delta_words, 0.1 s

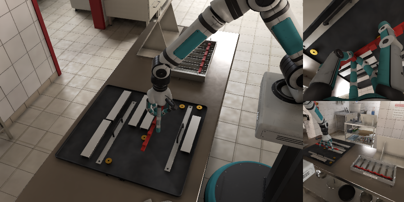R -3 844 808, -6 100 2, -94 -7 33, 11, tips 0 -13 146, 92 -30 144, 8 12 146, -8 11 146, -90 -29 145. Base. Camera 933, -3 69 72, 100 4 0

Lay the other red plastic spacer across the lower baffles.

R right 11 up 8 away 37 tipaway 0 close 11t500512493i498501501m496490495r505491494l501500500 B500500500
